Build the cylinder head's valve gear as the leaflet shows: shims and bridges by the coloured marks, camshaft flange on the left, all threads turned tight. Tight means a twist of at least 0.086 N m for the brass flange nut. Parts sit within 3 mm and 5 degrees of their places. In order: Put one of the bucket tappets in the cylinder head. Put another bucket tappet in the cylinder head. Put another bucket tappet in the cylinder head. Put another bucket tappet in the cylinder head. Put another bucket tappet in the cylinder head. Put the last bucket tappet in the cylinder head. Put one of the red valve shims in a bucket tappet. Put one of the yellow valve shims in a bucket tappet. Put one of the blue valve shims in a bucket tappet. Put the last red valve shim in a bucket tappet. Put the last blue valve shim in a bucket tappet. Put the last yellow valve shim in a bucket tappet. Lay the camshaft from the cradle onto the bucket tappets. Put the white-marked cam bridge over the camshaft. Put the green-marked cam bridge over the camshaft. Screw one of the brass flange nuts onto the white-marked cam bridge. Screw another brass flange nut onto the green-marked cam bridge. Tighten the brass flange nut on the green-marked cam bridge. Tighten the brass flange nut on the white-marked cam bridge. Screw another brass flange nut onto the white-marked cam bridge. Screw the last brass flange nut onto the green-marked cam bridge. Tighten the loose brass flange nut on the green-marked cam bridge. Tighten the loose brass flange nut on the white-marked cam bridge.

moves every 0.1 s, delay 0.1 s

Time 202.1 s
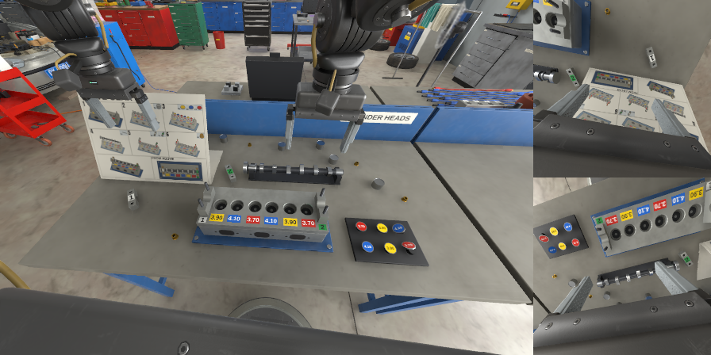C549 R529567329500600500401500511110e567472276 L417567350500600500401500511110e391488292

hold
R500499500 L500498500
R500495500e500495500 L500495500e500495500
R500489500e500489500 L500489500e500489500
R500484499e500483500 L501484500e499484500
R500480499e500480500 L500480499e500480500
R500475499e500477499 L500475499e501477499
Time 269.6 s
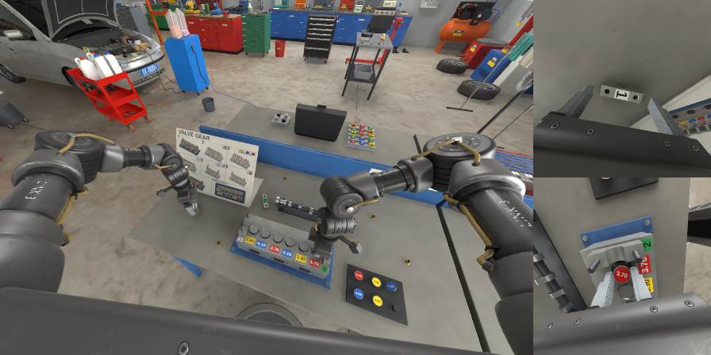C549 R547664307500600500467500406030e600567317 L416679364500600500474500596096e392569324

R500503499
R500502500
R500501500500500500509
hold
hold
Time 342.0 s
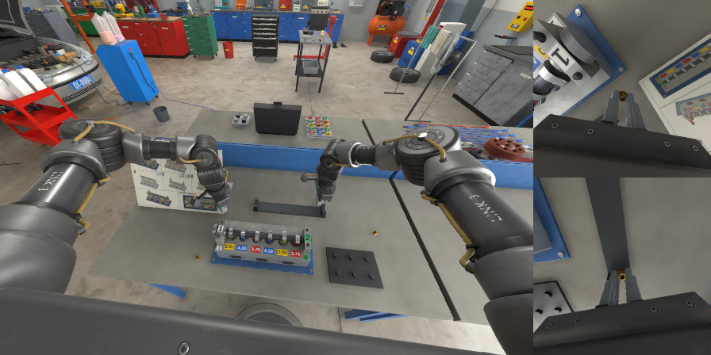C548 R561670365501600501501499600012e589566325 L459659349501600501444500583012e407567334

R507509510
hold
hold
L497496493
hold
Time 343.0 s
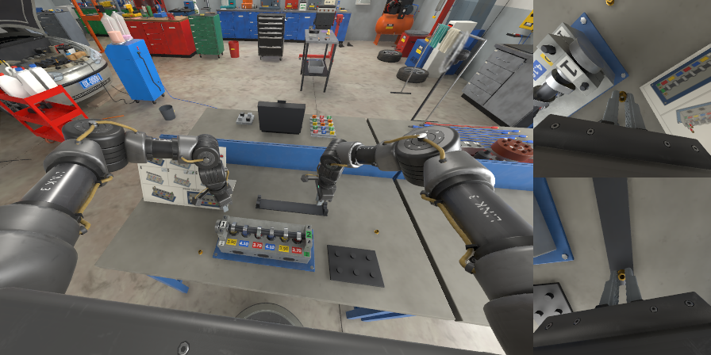C549 R561673363500600500501500600012e587565320 L459661347500600499444500583012e406566330

R496493490501498500500 L499490497
R493488483500495500500 L501483496e500483502
R487481474500492500500 L504474490e499474502
R482475466500489500500 L506471481e500469502
R478469458500487500500 L507474471500500500500
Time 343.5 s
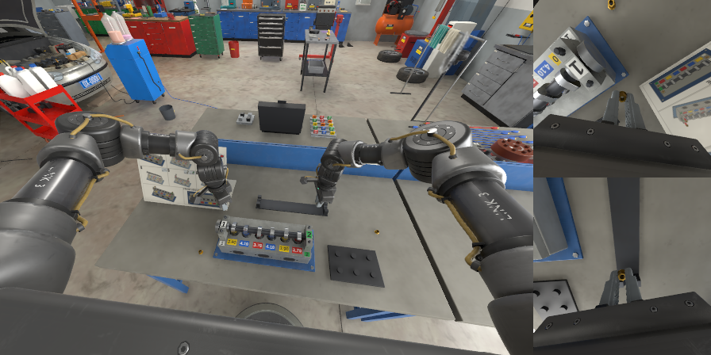C549 R557668356500600500493500600012e592559320 L460654345500600500444500583012e406558332

R477467454499486500500 L507483466e503481502
R476467453499485500500 L506494472
R477468454499486500500 L504503484
R478473458499486500500 L502506494
R480480463499488500500
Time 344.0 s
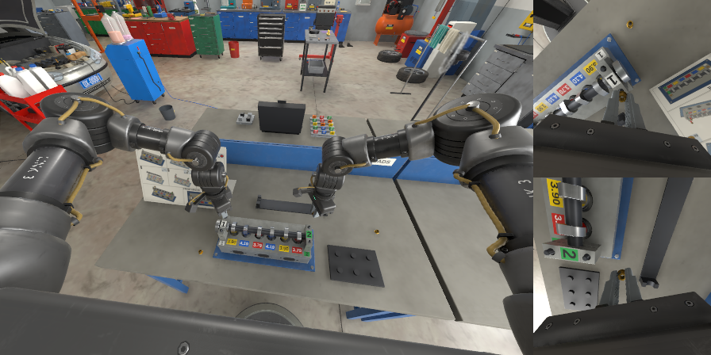C549 R546651334500600501469499595012e593545320 L462648333500600500444500583012e408554333

R485492472499491500500
R491501483500495500500
R496505492
hold
R501501500
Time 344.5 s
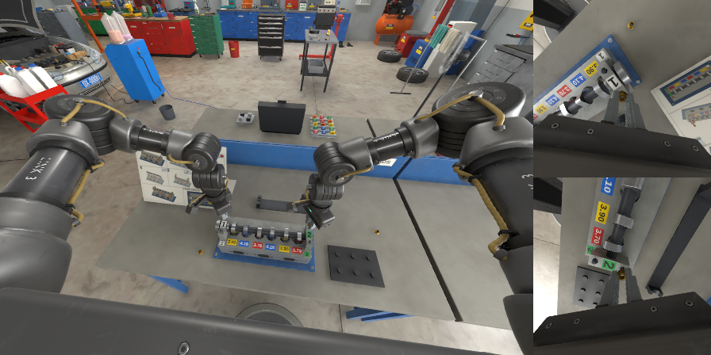C549 R540649323500600501459499591012e591545321 L462649333500600500444500583012e408554333

hold
hold
R500502500499500500500 L501502501
R500505500 L502504502
R501506501 L502506502
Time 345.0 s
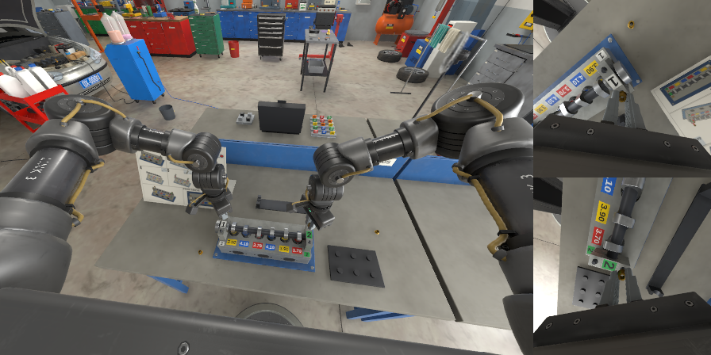C549 R541649323500600500459500591012e591546321 L463649333500600500444500583012e408555333

R501506501 L501505501
R500505500 L500505500
R499505499 L500505499
R499504500 L500505499
R500504500 L500504500
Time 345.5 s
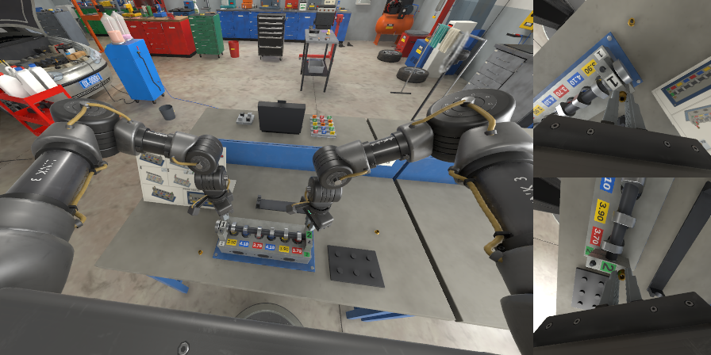C549 R541652323500600500459500591012e590548321 L463652333500600500444500583012e409557333

hold
R500501500500503500500 L500501500500504500500
R500501500500521500500 L500501500500523500500
R500501500500542500500e503506500 L500501500500544500500e502495502
R500501500500554500500 L500501500500556500500
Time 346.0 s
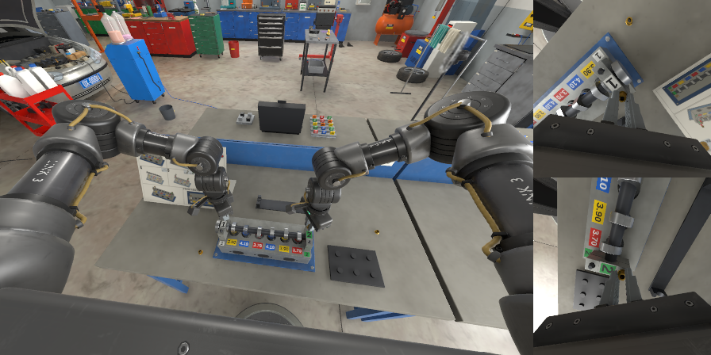C549 R541653324500600500476500597012e591549321 L463652333500600500461500592012e409556333

R500501500500556500500 L500501499500559500500
R500501500500557500500 L500501499500560500500e503494501
R500501500500557500500 L500501499500560500500
R500501500500558500500e504507500 L500501499500560500500
R500500500500557500500 L500501499500560500500
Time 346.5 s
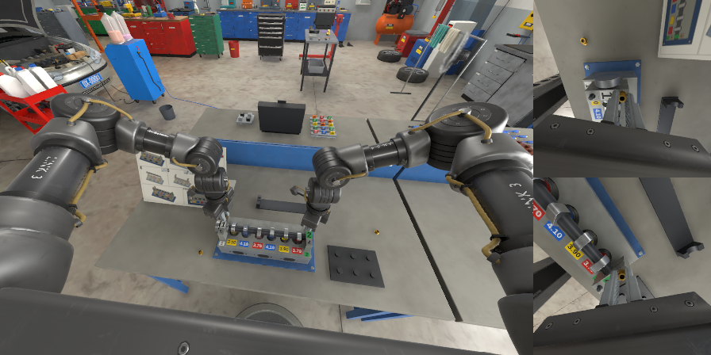C549 R541653324500600500566500575012e593554320 L463653333500600500558500582012e410553333

R500500500500557500500 L500501499500560500500e504493501
R500500500500557500500 L500501499500560500500
R500500500500557500500 L500501499500560500500
R500500500500557500500 L499501499500560500500e505492501
R500500500500556500500 L499501499500560500500
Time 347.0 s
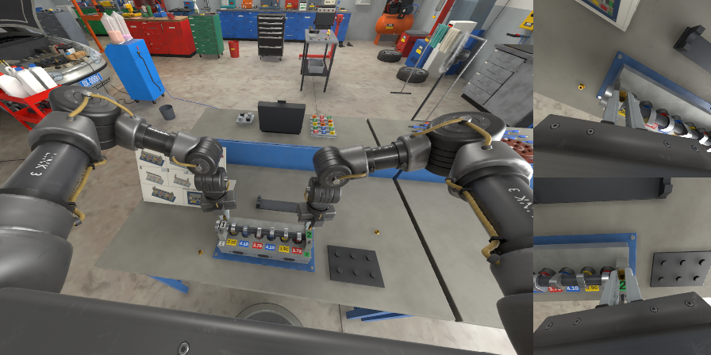C549 R541653324500600500599500487012e595558320 L463653333500600500600500493012e412550334

R500500500500556500500e500499500 L499501499500559500500
R500500500500556500500e498493501 L499501499500559500500
R500500500500556500500 L499501499500560500500
R500500500500556500500 L499501499500560500500e502500500
R500500500500557500500e500500500 L499501500500560501500e499504500
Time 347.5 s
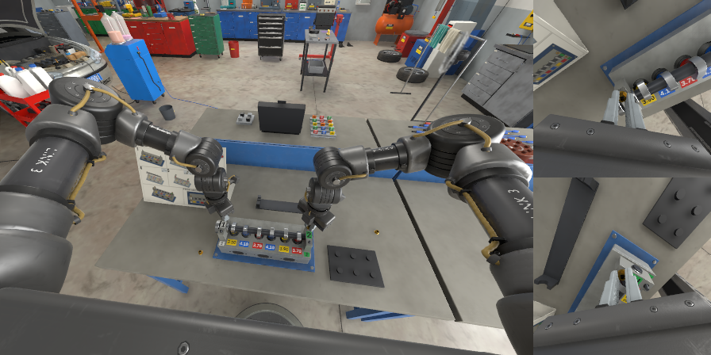C549 R541653324500600500546500411012e596559320 L463653333500600500545500411012e413547334

R500500500500557500500e495494502 L499501500500559501500
R500500500500556500500 L499501500500559500500
R500500500500557500500 L499501500500560500500
R500500500500557500500e500504500 L499501500500560500500e499503500
R500500500500556500500e497495501 L499501500500559500500
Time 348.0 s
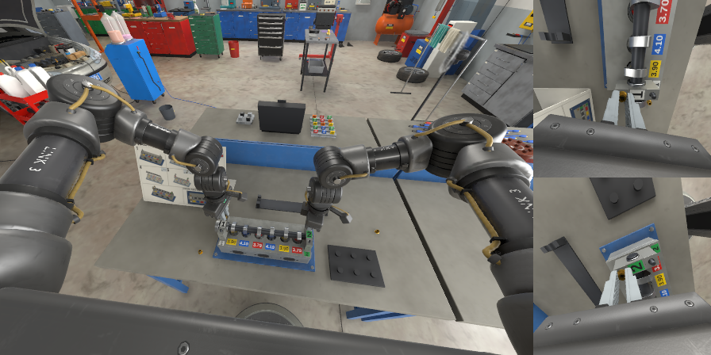C549 R541652323500600500451500413012e595558320 L463652333500600500447500415012e413546334

R500500500500552500500 L499500500500555500500
R500500500500534500500 L499500500500537501500
R500500500500515500500
hold
L499500500500500500500
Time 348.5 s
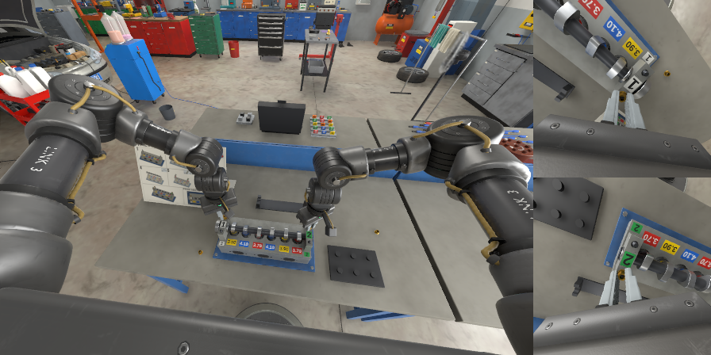C549 R541653323500600500411500455012e595558320 L463653333500600500407500463012e414546334

hold
hold
R500500500500500500510 L499500500500500500510
R500500500500500500507 L499500500500500500507
hold
hold
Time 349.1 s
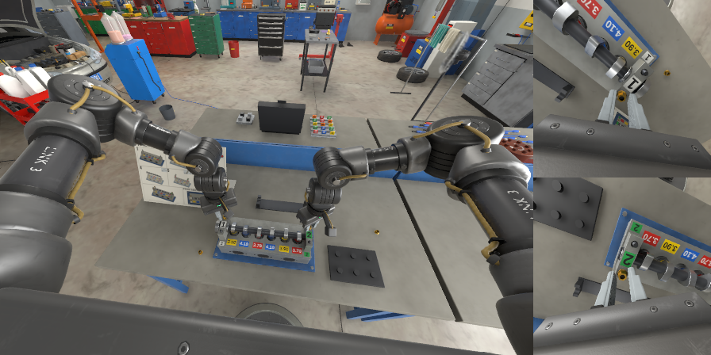C549 R541653323500600500411500455019e595558320 L462653333500600500407500463019e414546334

R500500500500487500500e497496501 L501500500500487500500
R500500500500464500500 L501500500500463500500
R500499500500445500500 L500500500500445500500
R500500500499438500500e495488502 L500500500500438500500
R499500500499437500500 L500500500500437500500
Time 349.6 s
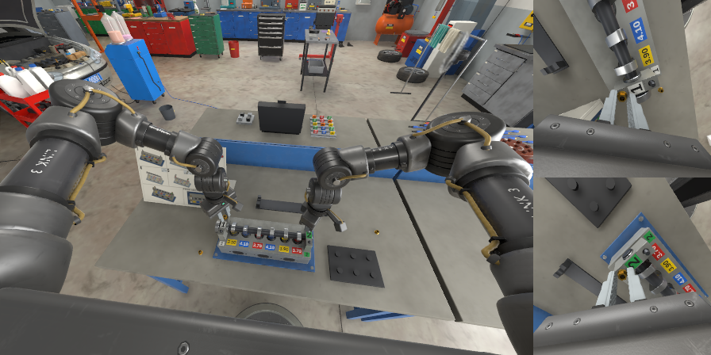C549 R541653323500600500454500411019e594555320 L463653333500600500447500415019e412549334

R500500500500437500500 L500500499500437500500
R500500499500436500500 L500500499500436500500
R500499500500436500500 L500500500500436500500
R501500500500437500500e493489501 L500500500500437500500e497506500
R500500500500438500500 L500500500500438500500
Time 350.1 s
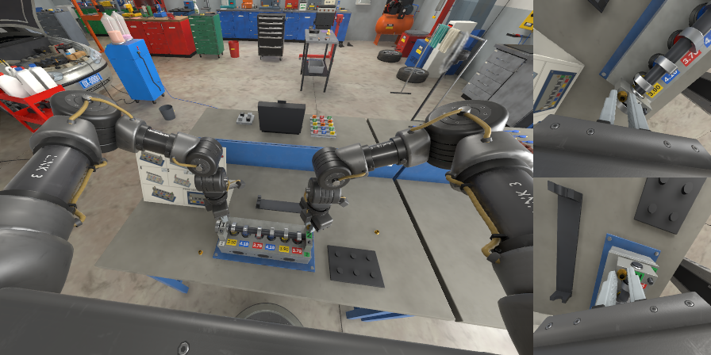C549 R541653324500600500558500419019e591551321 L462653333500600500551500414019e410553333

R500500499500437500500 L500500500500437500500
R500499499500436500500 L500501500500436500500
R500500500500437500500e493489501 L500500500500437500500e498505500
R500500500500437500500 L500500500500437500500
R500500500500436500500 L501500499500436500500
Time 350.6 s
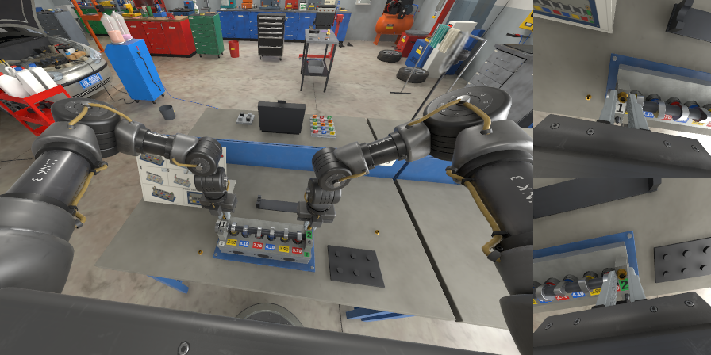C549 R541653323501600500599499514019e588545321 L463653333500600500600500505019e408556333

R500500500499437500500e500500500 L500500499500437500500
R500499501499437500500 L500500500500437500500
R500500500500438500500 L500500500500438500500e498505499
R500500500500437500500e502502500 L501500500500437500500e503497501
R500500499500436500500 L500500500500436500500e504491502
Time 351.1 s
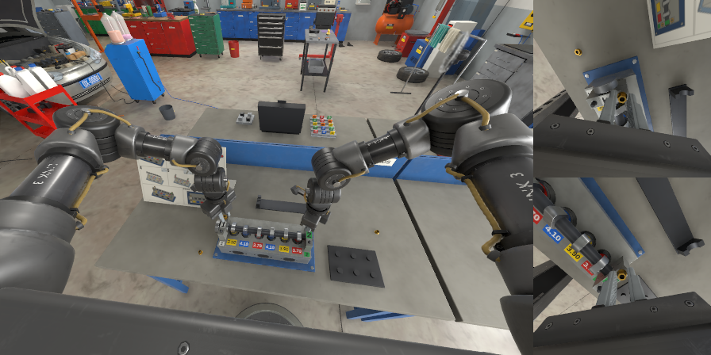C549 R541653324501600500534499594019e587545321 L463653333500600500541500591019e408559332

R500500500500437500500 L500500499500437500500
R500499500500437500500e502500500 L501499499500437500500
R500500500500437500500 L500499500499437500500
R500501500499436500500 L500500500500436500500e499500500
R500500500500450500488 L500501500500450500488e502495501
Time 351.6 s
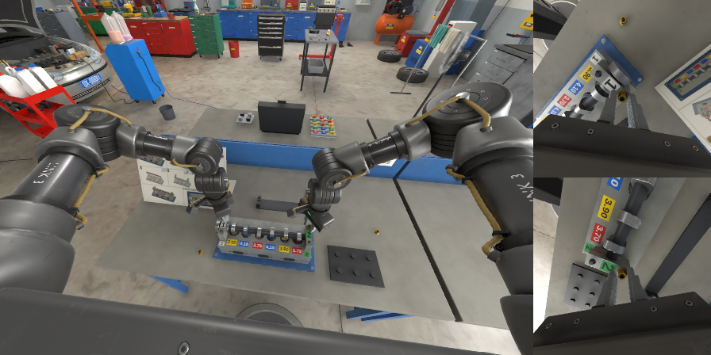C549 R541653324500600500432500573019e588545321 L463653333500600500438500579019e408559333

R500499500500473500500 L500500500500473500500
hold
R500500500
hold
R500500500500500500495 L500500500500500500495
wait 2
R500500500500512500500 L500500500500512500500
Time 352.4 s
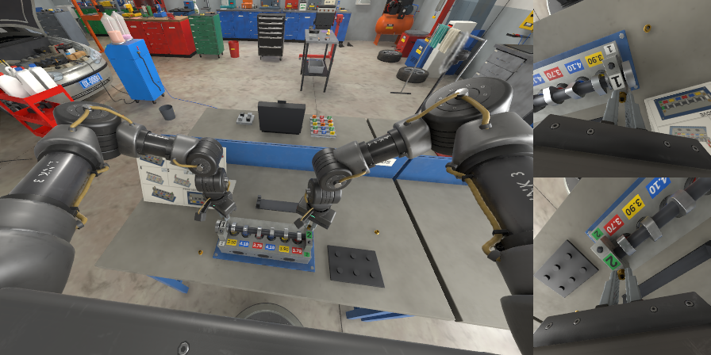C549 R541653324500600500416500555012e587543321 L463653333500600500421500562012e408558333

R500500500500534500500 L500500500500534500500
R500500500500551500500 L500500500500551500500e502492501
R500500500500558500500 L500500500500557500500
R500500500500559500500 L500500500500558500500
R500500500500559500500 L500500500500558500500
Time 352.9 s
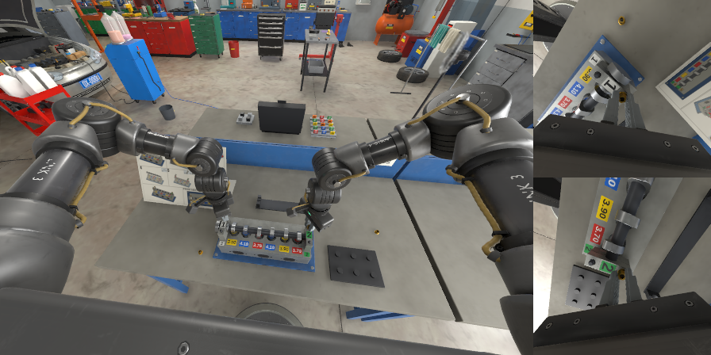C549 R541653324500600500471500596012e590547321 L463653333500600500479500598012e409555333

R500500500500559500500e506509499 L500500500500558500500e504493502
R500500500500559500500 L500500499500558500500
R500500500500559500500 L500500499500558500500
R500500500500558500500e504507499 L500500499500558500500e503493501
R500500500501559500500 L500500499500559500500
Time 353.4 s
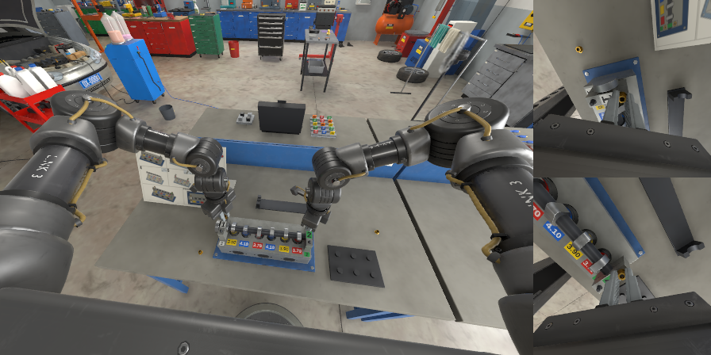C549 R541653323500600499567500575012e592552321 L463653333500600500571500570012e411552334

R500500500501559500500 L500500499500559500500
R500500500500559500500 L500499499500558500500
R500500500500559500500e504507499 L500499499500558500500e505491501
R500500500500559500500 L500499499500558500500
R500500500500559500500 L500499499500559500500
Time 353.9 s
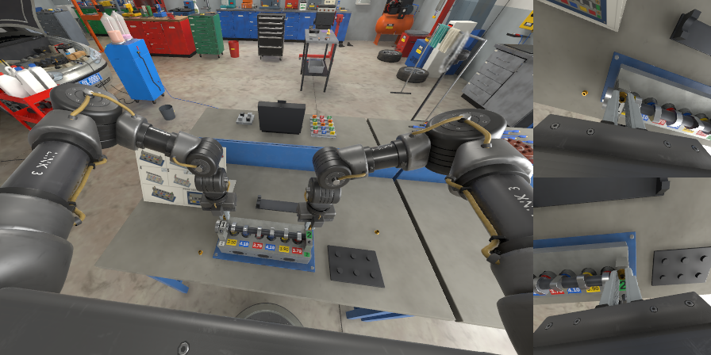C549 R541653323500600500598500482012e594556320 L463653333500600500597500477012e413549334

R500499500500559500500 L500499499500558500500
R500499500500559500500e502505499 L500499499500558500500e500499500
R500499500500559500500e497496501 L499499499500558500500
R500499500500559500500e498493501 L499499499500559500500
R500499500500558500500 L499499500500558500500
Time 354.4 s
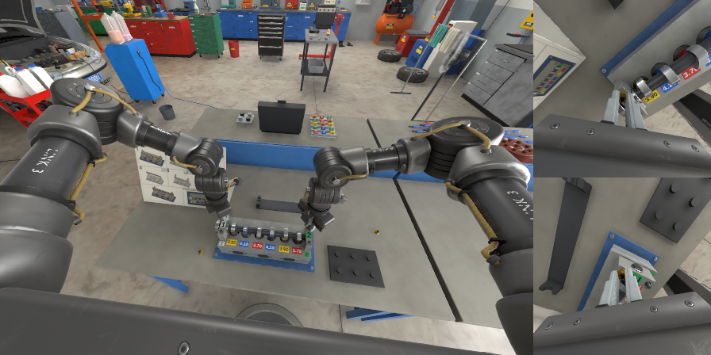C549 R541653323499600500536500407012e595558320 L463654333500600500532500405012e414547334

R500499500500558499500 L500499500500558500500e500500500
R500499500500559499500e499497500 L499499500500558500500e495507499
R500499500500560500500e497496501 L499499500500558500500
R500499500500559500500 L499499500500558500500
R500499500500559500500 L499499500500559500500
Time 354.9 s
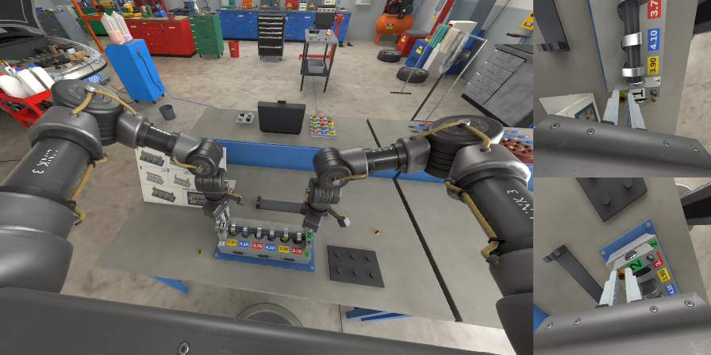C549 R541653323500600500439500421012e595558320 L463653333500600500437500422012e414548334

R500499500500546500500 L500499500500546500500
R500499500500525500500 L500499500500525500500
hold
hold
hold
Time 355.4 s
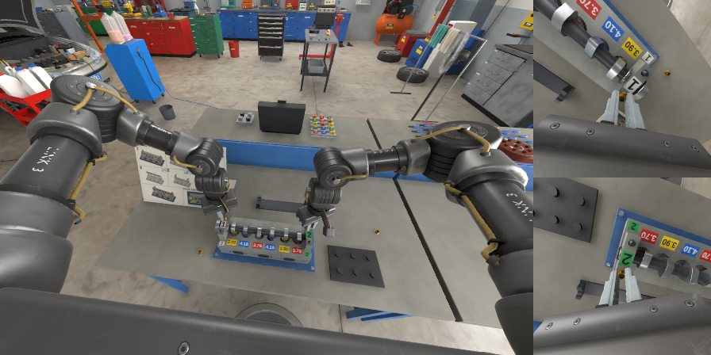C549 R541653323500600500408500461012e596561319 L463653333500600500407500464012e414547334

hold
hold
L500498500
hold
hold
R500499500500500500510 L500498500501500500510
R500499500500500500507 L500498500501500500507
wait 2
R500500500500487500500e498495501 L499500499499487500500
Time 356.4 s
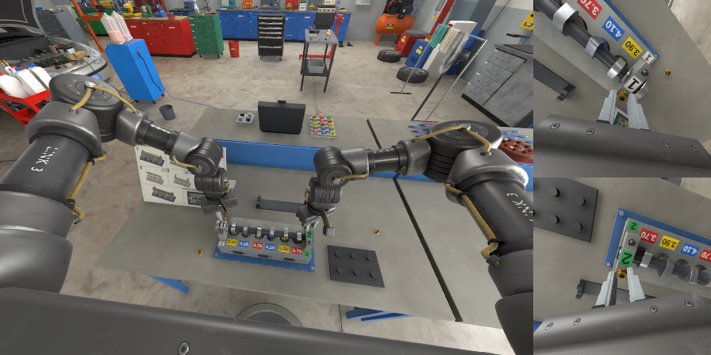C549 R541653324500600500408500461019e596560319 L463653333500600501407500464019e414546334

R500500500500464500500 L500500499499464500500
R499500500500446500500 L500500500500445500500e499504500
R500500499500438500500 L500500500500437500500
R500500499500437500500 L500500500500437500500
R501500499500437500500e495490503 L500500499500437500500
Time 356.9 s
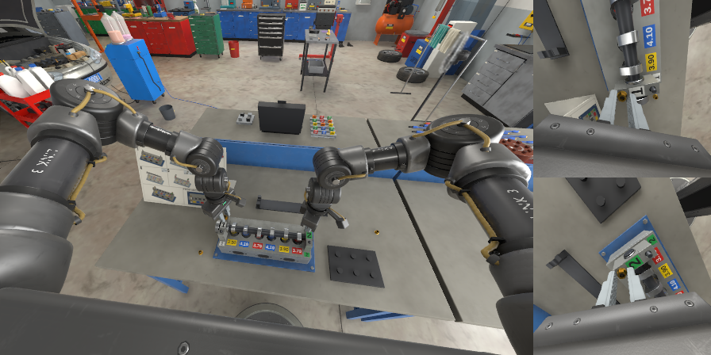C549 R541653324500600500468500405019e595557320 L463653333500600500466500406019e412549334

R500500500500436500500 L500500499500437500500
R500500500500437500500 L500500500500438500500e496507499
R500500500500437500500 L500500500500437500500
R500500500500438500500e495489502 L500500500500437500500
R500499500500438500500 L500500499500437500500
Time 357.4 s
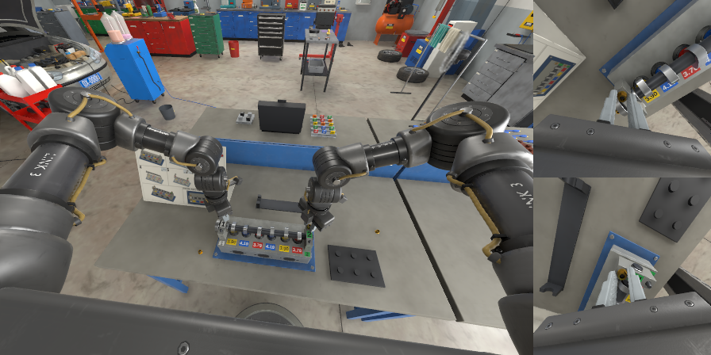C549 R541653323500600499570499428019e592552321 L463653333500600499568500426019e410553333

R500500500500437500500 L500500500500437500500
R500501499500437500500e494490501 L500501499500437500500
R500499500500437501500 L500499501500438500500e499504500
R501499500500437500500 L500500500500437500500
R501499500500437500500 L500499500500437500500
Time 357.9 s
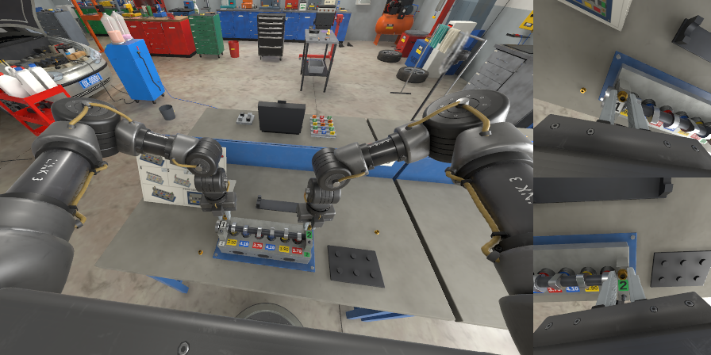C549 R541653323500600500596500528019e589546321 L463652333501600500597500526019e409555333

R500500500500437500500 L500499499500437500500
R500501499500437500500e498498500 L500500499499437500500e498506498
R499500500500436500500 L500501500499436500500
R500500500500437500500 L500501501500437500500
R500500500500438500500e503503500 L501501500500437500500e504497502
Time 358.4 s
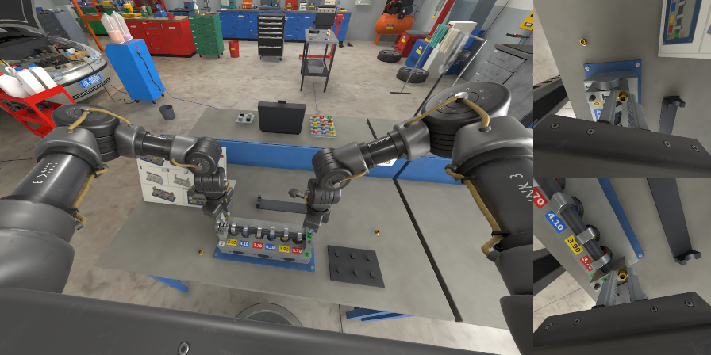C549 R541653324500600500519500598019e587544321 L463653333501600500521500598019e407560332

R500499500500437500500 L500499500500437500500
R501500500500436500500 L500499500500437500500e503495501
R501500500500437500500e501500500 L500500499500438500500
R500500499500450500488e505505499 L500500500500450500488
R499500500500473500500 L500500500500472500500
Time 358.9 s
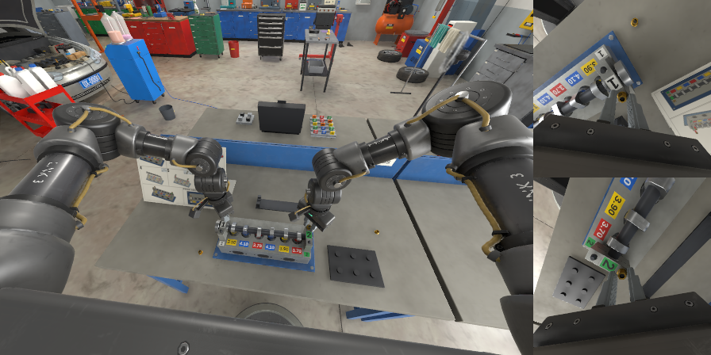C549 R541653324500600501425499566019e589545321 L463653333500600501427500569019e408559333

hold
hold
hold
R500499500500500500495 L500499500500500500495
R500499500500513500500 L500499500500513500500
R500499500500537500500 L500499500500536500500
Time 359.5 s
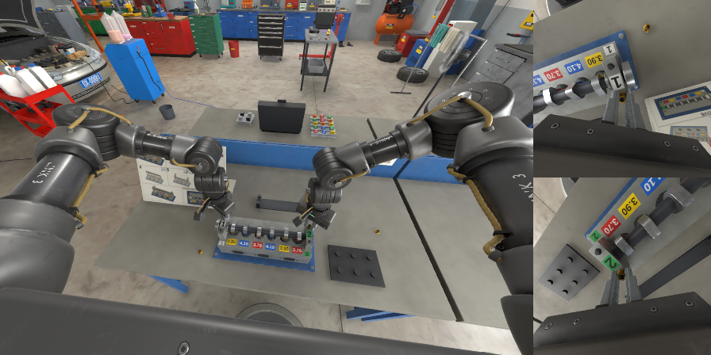C549 R541652323500600500421500561012e589545321 L463652333500600500423500563012e408558333

R500499500500555500500 L500499500500555500500
R500499500500562500500 L500499500500562500500e503492501
R500499500500563500500 L500499500500563500500
R500499500500563500500 L501499499500563500500
R500499500500563500500 L501499499500563500500
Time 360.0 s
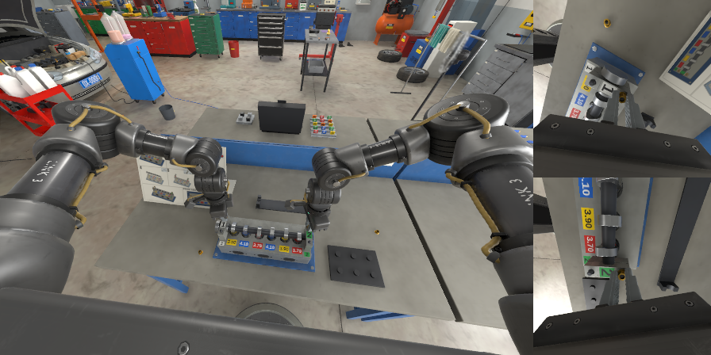C549 R541654323500600500505500600012e592551321 L463654333500600500507500600012e408557333

R500499500500563500500e504508499 L501499499500563500500e505491503
R500499500501564500500 L500499499500564500500
R500499500501564500500 L500499499500563500500
R500499500501564500500 L500499499500563500500
R500499500500563500500e505506499 L500499499500563500500e505490502
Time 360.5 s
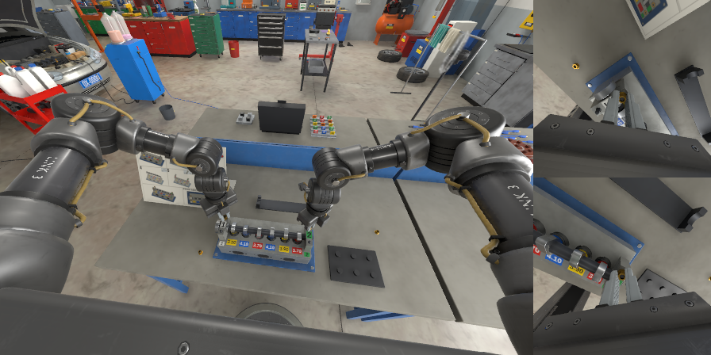C549 R541653323500600500591500541012e594556320 L463653333500600500592500540012e410554333

R500499500500563500500 L500498499500564500500
R500499500500563500500 L500498499500563500500
R500499500500563500500e500500500 L500498499500562500500
R500499500500563500500e497496501 L500498499500563500500
R500499500500564499500 L499498499500563500500
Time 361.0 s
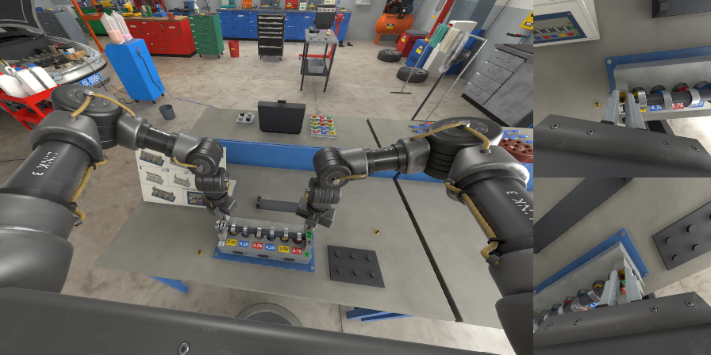C549 R541653323500600499579500438012e595558320 L463653333500600500578500437012e412550334

R500498500500563500500 L499498499500563500500
R500498500500563500500e499497500 L499498499500563500500e503492500
R500498500500563500500e498493501 L499498499500563500500e501497500
R500498500500563499500 L499498499500563500500
R500498500500564499500e500503500 L499498499500564500500
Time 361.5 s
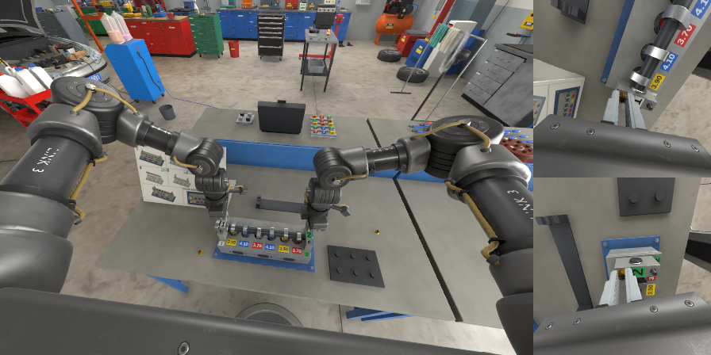C549 R541654323499600500481500402012e595559320 L463654333500600500480500402012e414548334

R500498500500563500500e497496501 L499498500500563500500
R500498500501564500500 L499498500500563500500
R500498500501551500500e500498500 L499498500500550500500
R500498500500527500500 L499498500500526500500
L499498500500508500500
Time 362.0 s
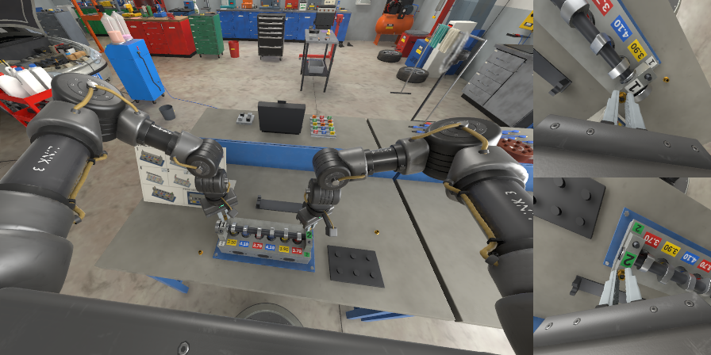C549 R541654323500600500408500461012e595559320 L463654333500600500408500461012e415546334

hold
hold
R500498500500499500510 L499498500500500500510
R500498500500499500507 L499498500500500500507
hold
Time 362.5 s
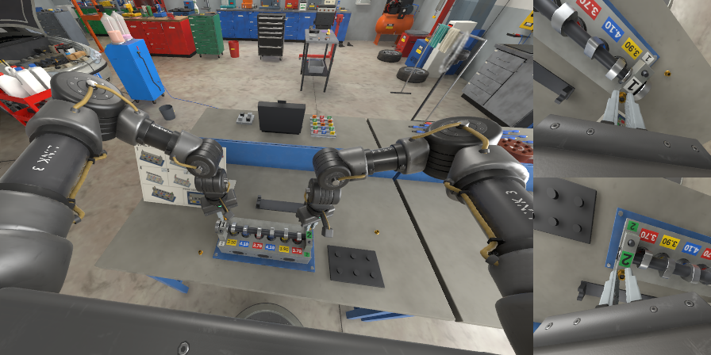C549 R541654323500600500407500464019e595558320 L463654333500600500407500464013e415545334

hold
R500500500500496500500 L500500500500495501500
R500500500500477500500 L501500500500476501500
R500500500500455500500 L501500500500455500500
R500500499500443500500e496491502 L500500500500443500500
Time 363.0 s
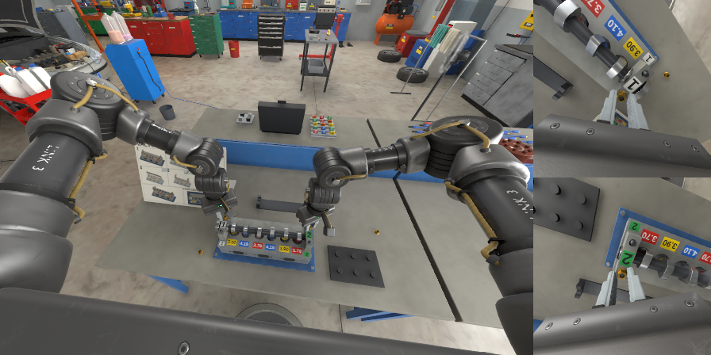C549 R541653324500600500416500446019e595558320 L463653333499600500416499446019e414546334

R500500499500440500500 L499500499500440500500
R499500499500439500500 L499500499500439500500
R500499500500439500500e495490500 L500499500501439500500e497504500
R500500500500440500500 L501500500500440500500
R501500500500439500500 L501500500500439500500
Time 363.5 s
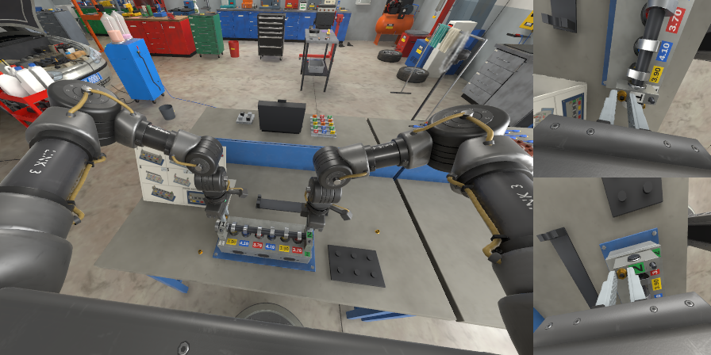C549 R541653323500600500504500400019e593552321 L463653333500600500504500400019e412549334

R500501500500439500500e495492501 L500501499500439500500
R500500500500439500500 L500500500500439500500
R500499500500439500500 L500500500500439500500
R500499499500440500500e493489501 L499500500500440500500e498504499
R500500499500439500500 L500499500500439500500
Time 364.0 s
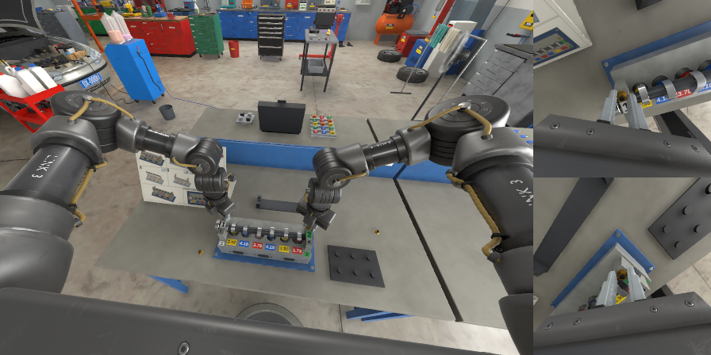C549 R541653324500600500589500454019e591548321 L463653333500600499588500453019e410554333

R500500500500439500500 L500500500500439500500
R500500500500439500500e492489501 L500500500500439500500
R500500500500439500500e498496500 L500500500500439500500
R499500500500439500500 L500500500500439500500
R500500500500440500500 L500501499500440500500e500504500
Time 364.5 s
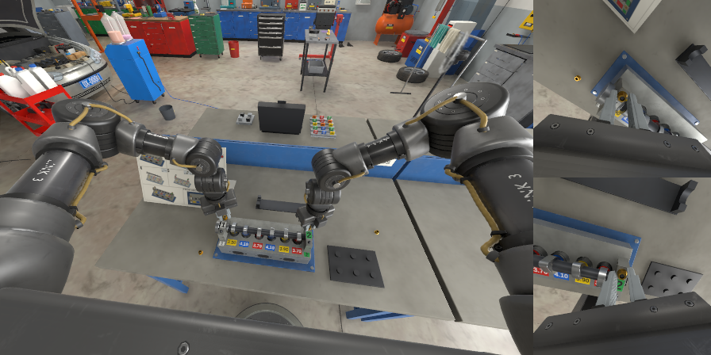C549 R541653323500600500584500554019e588545321 L463653333501600500584500554019e408557333

R500499500500440500500e502501500 L501499500500440500500
R501500499500444500488 L500499499500444500488
R501500500500463500500e504504500 L500499500499463500500
R500500501500484500500 L500501500499484500500
hold
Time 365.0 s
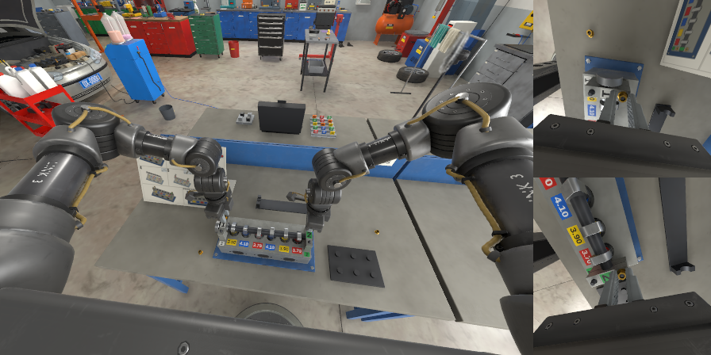C549 R541654324500600500516500599013e588546321 L463653333501600500516500599013e408558333

hold
R500500500500500500495
L500500499500500500495
hold
R500500500500504500500 L500500499500504500500
R500500500500523500500 L500500499500522500500
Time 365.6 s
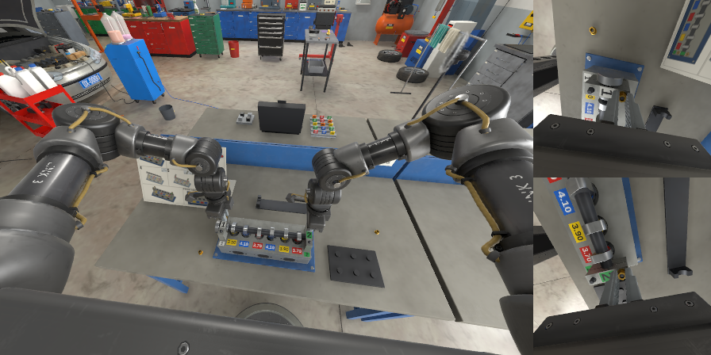C549 R541654323500600500516500599012e589546321 L463653333501600500516500599012e408558333

R500500500500544500500 L500500499500541500500
R500500500500555500500 L500500499500553500500
R500500500500558500500 L500500499500556500500
R500500500500558500500e505508499 L500500499500556500500
R500500500500559500500 L500500499500557500500
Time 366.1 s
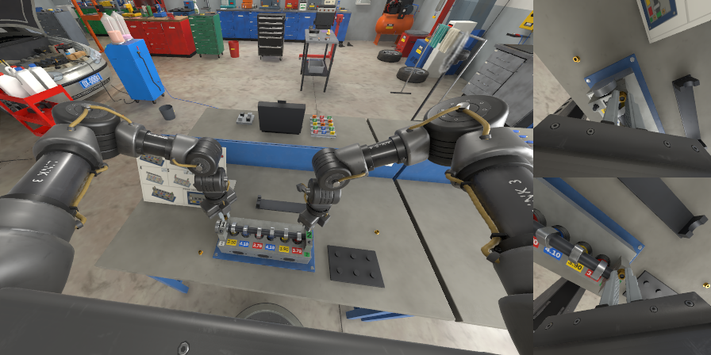C549 R541653323500600500586500550012e591550321 L463653333500600500584500554012e408557333

R500500500500558500500 L500500499500556500500e505493502
R500500500500558500500 L500500499500555500500
R500500500500558500500 L500500499500556500500
R500500500500558500500e502507500 L500500499500556500500
R500500500500558500500 L500500499500556500500
